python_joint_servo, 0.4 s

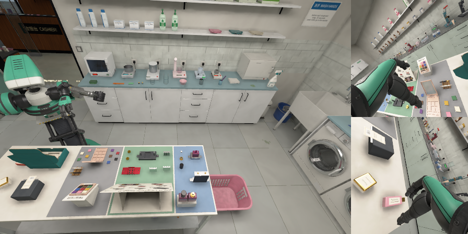R joints 39 66 -16 85 69 -69 -22, 552 -488 1022, 8 -19 -98, 94 34 1, 56, tips 15 -12 123, 21 57 125, 4 60 126, -10 40 66, -22 39 60. L joints 75 53 -30 124 57 -91 40, 491 188 1271, 42 -7 -91, -89 16 -42, 96, tips 15 12 123, 23 -106 124, 6 -106 125, -10 -40 66, -21 -39 60. Torso joints 290. Base. Camera 1561 389 2032, -59 43 -69, 55 83 5
right.servo_j([0.686, 1.156, -0.281, 1.491, 1.213, -1.207, -0.376])
right.gripper.move(0.056)
right.move_thumb(0.015, -0.012, 0.123)
right.move_index(0.021, 0.057, 0.125)
right.move_middle(0.004, 0.060, 0.126)
right.move_ring(-0.010, 0.040, 0.066)
right.move_little(-0.022, 0.039, 0.060)
left.servo_j([1.314, 0.929, -0.519, 2.161, 0.989, -1.583, 0.697])
left.gripper.move(0.096)
left.move_thumb(0.015, 0.012, 0.123)
left.move_index(0.023, -0.106, 0.124)
left.move_middle(0.006, -0.106, 0.125)
left.move_ring(-0.010, -0.040, 0.066)
left.move_little(-0.021, -0.039, 0.060)
torso.move(0.290)
base.move(0.000, 0.000, 0.000)

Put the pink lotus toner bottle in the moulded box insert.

right.servo_j([0.829, 0.950, -0.358, 1.087, 1.379, -1.227, -1.182])
right.move_middle(0.004, 0.059, 0.125)
right.move_little(-0.021, 0.039, 0.060)
left.servo_j([1.314, 0.928, -0.519, 2.160, 0.988, -1.582, 0.696])
left.move_ring(-0.009, -0.040, 0.066)
